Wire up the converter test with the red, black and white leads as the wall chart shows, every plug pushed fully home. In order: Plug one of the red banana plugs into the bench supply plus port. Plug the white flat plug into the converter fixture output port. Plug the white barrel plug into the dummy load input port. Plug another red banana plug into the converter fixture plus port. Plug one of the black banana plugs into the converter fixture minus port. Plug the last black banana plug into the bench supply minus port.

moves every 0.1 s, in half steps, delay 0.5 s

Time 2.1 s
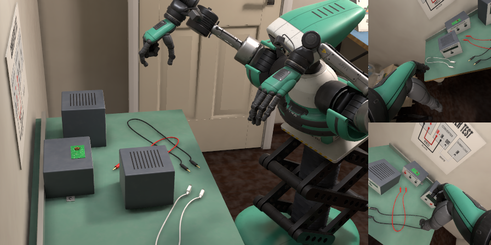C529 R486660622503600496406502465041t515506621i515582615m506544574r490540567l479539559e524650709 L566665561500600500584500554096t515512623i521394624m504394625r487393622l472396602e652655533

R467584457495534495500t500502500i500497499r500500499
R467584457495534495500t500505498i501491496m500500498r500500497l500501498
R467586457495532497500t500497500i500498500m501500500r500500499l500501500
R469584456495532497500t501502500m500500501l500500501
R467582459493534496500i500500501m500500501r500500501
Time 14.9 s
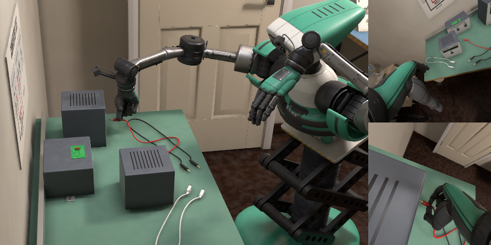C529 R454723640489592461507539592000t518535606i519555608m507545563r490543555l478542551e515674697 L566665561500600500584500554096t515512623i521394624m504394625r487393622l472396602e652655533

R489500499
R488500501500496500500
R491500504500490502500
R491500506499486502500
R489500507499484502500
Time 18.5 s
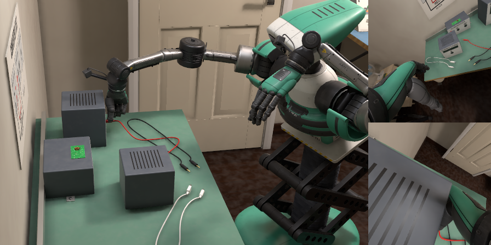C529 R445724640492591459492541591000t513537606i518555609m507545563r490543556l478542551e515675693 L566665561500600500584500554096t515512623i521394624m504394625r487393622l472396602e652655533

Rt502495501i499506499m500498507r500498506l501498505
Rt503499501m500499507r500499504l501499503
Rm499500506r500500503l501499506
Rr500501504
R502498500l501499504
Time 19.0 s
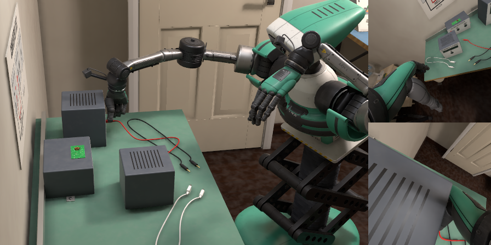C529 R445724640492591459492541591006t514531606i518561608m507544564r490542557l478541551e515675693 L566665561500600500584500554096t515512623i521394624m504394625r487393622l472396602e652655533

Rl500500502
R502496501m500500501r500500502
R508482506
R514464513
R524458513
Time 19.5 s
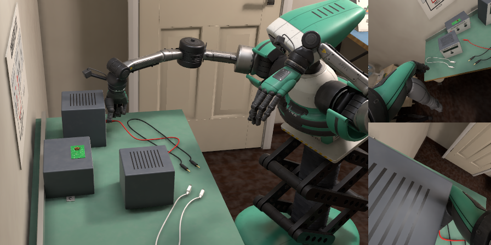C529 R445724640493591459492541591011t517529607i517566608m506543573r490540563l479540558e515675693 L566665561500600500584500554096t515512623i521394624m504394625r487393622l472396602e652655533

R531460509
R534450506
R536434503
R534420504500498498500
R532412503e509454502
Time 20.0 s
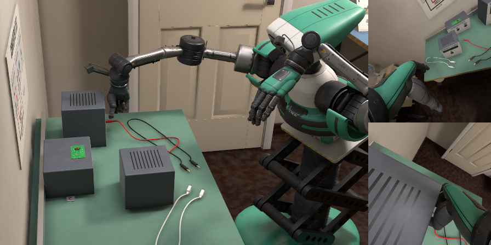C529 R447719641492591459492541591010t517529607i517566608m506543574r490541566l478539559e515673695 L566665561500600500584500554096t515512623i521394624m504394625r487393622l472396602e652655533

R530408503e516438500 Le500500500
R528410503e522432499
R528422503e522440499
R528440503e521452503
R528466503e515472513
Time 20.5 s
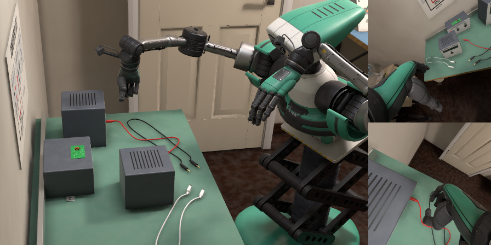C529 R457702643493591458491541591010t517529607i517566608m506543574r490541566l478539559e517668702 L566665561500600500584500554096t515512623i521394624m504394625r487393622l472396602e652655533

R526488504
R517498504
hold
hold
hold
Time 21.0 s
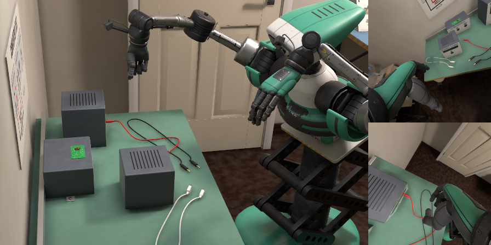C529 R464682643493591458491541591010t517529607i517566608m506543574r490541566l478539559e522652702 L566665561500600500584500554096t515512623i521394624m504394625r487393622l472396602e652655533

R500500500
hold
R500502498
hold
R500500500
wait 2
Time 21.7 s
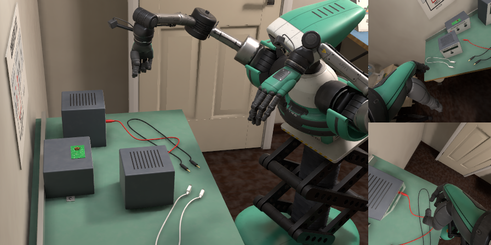C529 R467682644493591459491541591010t517529607i517566608m506543574r490541566l478539559e523651705 L566665561500600500584500554096t515512623i521394624m504394625r487393622l472396602e652655533

B501499501
B505495502
B512489504
B518483506
B523478508
B527475510
B531472512
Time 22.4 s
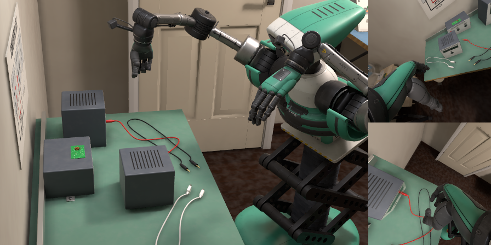C529 R467682644493591459491541591010t517529607i517566608m506543574r490541566l478539559e522651705 L566665561500600500584500554096t515512623i521394624m504394625r487393622l472396602e652655533

B533469513
B535467513
B536467513
B535468512
B532469512
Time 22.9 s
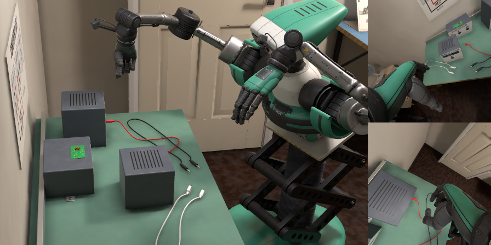C529 R451682641494591458489541591010t517529607i517566608m506543574r490541566l478539559e508651704 L553665562500600500583500556096t515512623i521394624m504394625r487393622l472396602e642655536

B529472511
B526476509
B521481507
B515486506
B509491504
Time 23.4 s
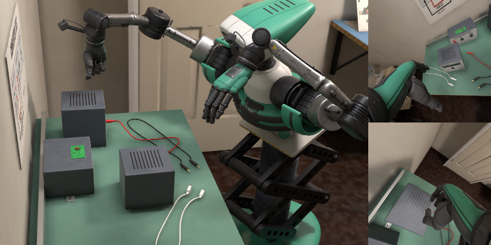C529 R427682637497591458484541590010t517529607i517566608m506543574r490541566l478539559e481651702 L532665562500600500580500560096t515512623i521394624m504394625r487393622l472396602e623655540

hold
hold
hold
hold
hold
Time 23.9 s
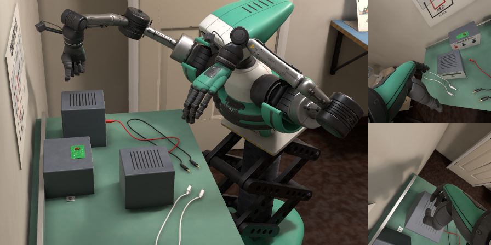C529 R412683633498591458482541589010t517529607i517566608m506543574r490541566l478539559e463651700 L520665561501600500578500563096t515512623i521394624m504394625r487393622l472396602e610655543

hold
hold
hold
Lm500503500
Li498500500m500520498r500513502l500503502
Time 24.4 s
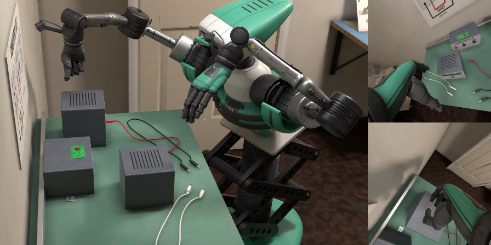C529 R412682633498591458481541589010t517529607i517566608m506543574r490541566l478539559e461651699 L520665562500600500578500563096t515512623i521394624m504394625r487393622l472396602e609655543

Li496500500m500547483r500546492l502524507
Li495500500m502556459r502561468l506556494
Lm502540454r503551450l507562465
Li498500500m502517466r502522454l505538452
Lr501505474l501510466
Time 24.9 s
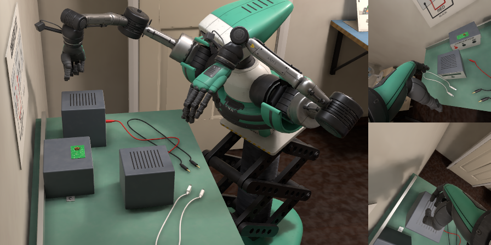C529 R412682633498591458482541589010t517529607i517566608m506543574r490541566l478539559e461651699 L520665562500600500578500563096t515512623i521394624m504396625r487393622l472396602e609655543

Ll500498487
Lm500500499l501500496
Rt507503501i500503501m500500502 Lr500500499
Rt529517501i497525509m499504522r500498509l501499503 Ll500500498
Rt544535493i502552506m498539549r498512539l499502522
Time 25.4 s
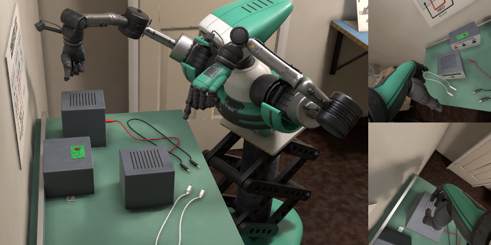C529 R412682633498591458482541589010t517529607i517566608m506543574r490541566l478539559e461651699 L520665562500600500578500563071t515512623i516396624m506456577r490460572l479462568e609655543

Rt541551479i506564494m498592538r494558553l491529543 Ll500500499
Rt518556469i507552481m499601509r493601524l481572531
Rt495545471i509527482m500570483l483576507
Rt489525483i506511490m501524484l488551487
Rt491510494i504504496m500507493r500512491l498518488
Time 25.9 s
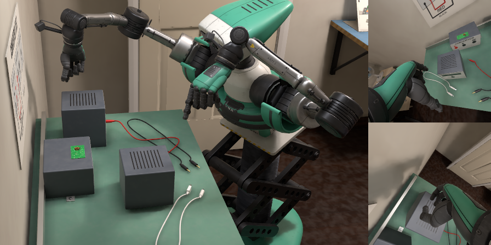C529 R412682633498591458482541589010t535537609i516579615m505543587r490539571l479539561e461651699 L520665562500600500578500563072t515512623i516395624m506457575r490460567l479461560e609655543

Rt495503499m500506493r500507493l500507494 Lt500499500i500501500
R503492497498494499500t496501501l500505496 L500508500500504500500t500494502i500506502
R509484494491486498500t498501500l500504496 L500518498500508502500t500489501i500511501
R512474489486478495500l499502497 L499530496502514501500t500485501i500515501
R515466486484470494500 L499538496503520503500t500488500i500512500
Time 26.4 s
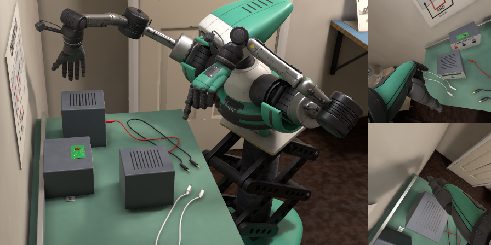C529 R412682633498591458482541589028t561601575i526642599m504647609r483637605l461614593e461651699 L520665562500600500578500563072t515512623i516395624m506457575r490460567l479461560e609655543

R518462481480466493500 L497544497503522503500t500490500i500510500
R521460476478464493500 L497548497503524503500t499488500i499512500
R526466473477462491500 L497550495505524503500t500487500i500512500
R530472470477460491500 L497550495505524505500t500489500i500511500
R534480463477460491500 L497550495505524505500t500491500i500512500
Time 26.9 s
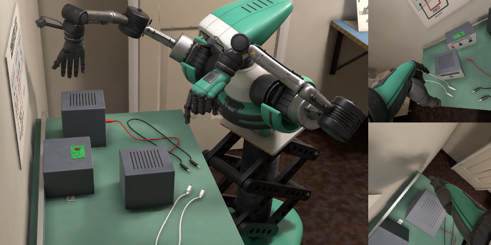C529 R415678631506588452472547583029t556604575i527643597m504653602r483644598l460622586e462651701 L519670561500600501583500556051t515499625i516409626m506457575r490460567l479461560e611658542

R537486460477460491500 L497550495503524503500t500492500i500512500
R542492455477462491500 L497552495503526503500t500491500i500506500
R546498452477462491500 L497550495503526503500i500504500
R547500449478460493500 L496550493505524503500t501489497i501513496m500500498r500499498l500500499
R547502449477462491500e495510487 L497550495505524505500t500498500i500503500m500499500r500500499l501500500
